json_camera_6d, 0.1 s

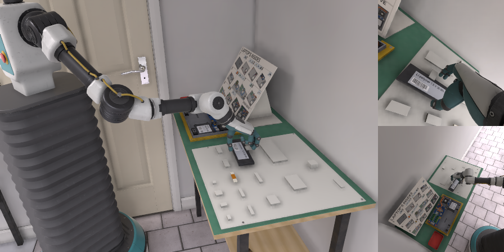R 197 76 1120, 8 89 46, 99 -12 6, 68, tips 15 6 125, 24 88 125, 6 89 125, -10 41 66, -21 39 60. Base. Camera 642, -7 -89 -46
{"arm": {"position": [0.197, 0.076, 1.120], "rotation": [-0.111, -0.448, 0.887, 0.991, -0.117, 0.065], "gripper": 0.068, "thumb": [0.015, 0.006, 0.125], "index": [0.024, 0.088, 0.125], "middle": [0.006, 0.089, 0.125], "ring": [-0.010, 0.041, 0.066], "little": [-0.021, 0.039, 0.060]}, "base": [0.000, 0.000, 0.000]}

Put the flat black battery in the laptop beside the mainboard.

{"arm": {"position": [0.196, 0.078, 1.121], "rotation": [-0.107, -0.449, 0.887, 0.992, -0.115, 0.061], "gripper": 0.068, "thumb": [0.015, 0.005, 0.124], "index": [0.024, 0.088, 0.125], "middle": [0.006, 0.088, 0.125], "ring": [-0.010, 0.041, 0.066], "little": [-0.021, 0.039, 0.059]}, "base": [0.000, 0.000, 0.000]}
